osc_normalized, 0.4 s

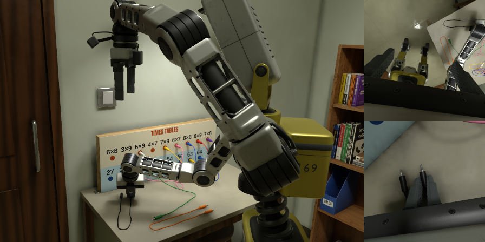R 483 -414 15, 10 -45 -89, -98 -22 0, 10. L 401 -42 523, 0 0 -100, 0 -100 0, 110. Base. Camera 176 805 668, 8 -97 -25, -100 -9 3

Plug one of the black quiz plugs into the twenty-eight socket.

[-0.003, -0.064, 0.377, 0.000, -0.001, 0.367, 1.00, 0.000, 0.000, 0.000, 0.000, 0.000, 0.000, -1.00, 0.000, 0.000, 0.000]
